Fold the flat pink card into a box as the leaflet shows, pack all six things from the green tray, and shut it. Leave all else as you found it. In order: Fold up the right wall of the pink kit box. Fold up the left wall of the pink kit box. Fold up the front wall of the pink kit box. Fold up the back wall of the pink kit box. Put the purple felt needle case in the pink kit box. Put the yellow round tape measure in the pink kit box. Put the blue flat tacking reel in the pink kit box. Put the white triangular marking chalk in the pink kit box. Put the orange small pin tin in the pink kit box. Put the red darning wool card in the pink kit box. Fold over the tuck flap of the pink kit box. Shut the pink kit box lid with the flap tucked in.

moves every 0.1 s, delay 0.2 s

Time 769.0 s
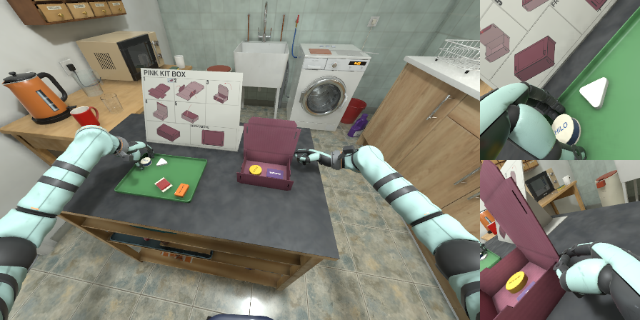C545 R547608344411534471475516596000t528566579i524592602m504533554e605590261 L407616356500600500479500402048t513491605i518430605m503431605e387587263 E502531

Lt500497500i500502500m500501500
Lt500491498i500505499m500503499
Lt501485496i500509498m500505498
L500496499t501484496i499511498m500507498
L501481499
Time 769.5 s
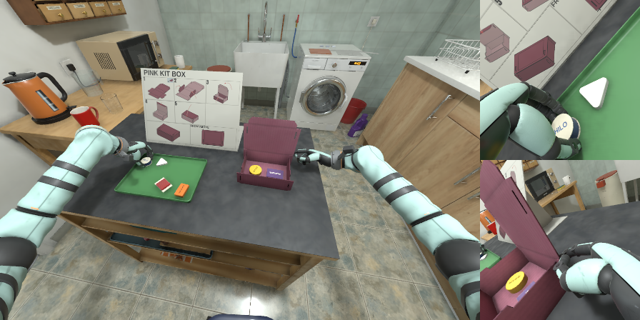C545 R547608343411534471475516596000t528566579i524592602m504533554e605590261 L407616356500600500479500402027t513480604i518440605m503439605e387587263 E502531

L503465498t500491498i499506498m500504499
L512457497e501485511
L522458496i500506499
L535470495t501490498
L545483494t501488497i500508499m501505499
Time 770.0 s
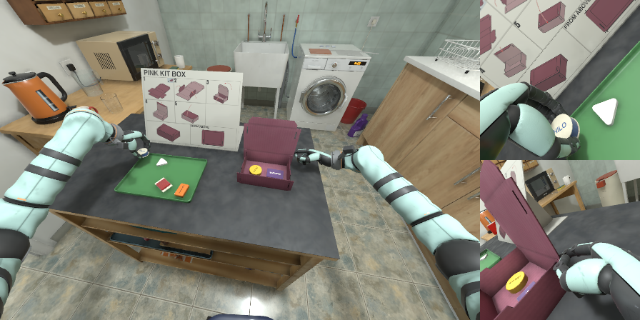C545 R547608343411534471475516596000t528566579i524592602m504533554e605590261 L412599356500600501479501402027t513480604i517441605m503439605e386580267 E502531

L549491494t501486497i500509498
L550495493
L551496492t501485496i499510497m500507498
L551497493e524505518
L551498493e527505519
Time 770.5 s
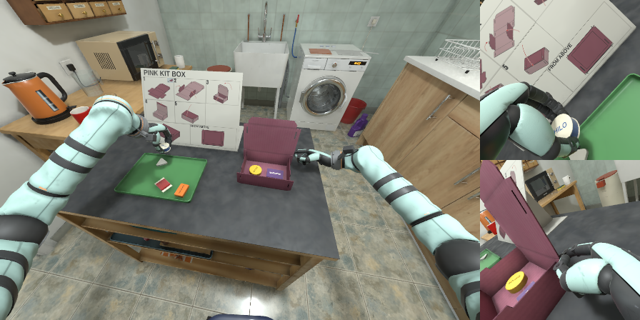C545 R547608343411534471475516595000t528566579i524592602m504533554e605590261 L435595353499600500479500402026t513479604i518441605m504439605e391579272 E502531

L550497493e528502518
L550497493e530501518
L550497493
L550497493
L550497493
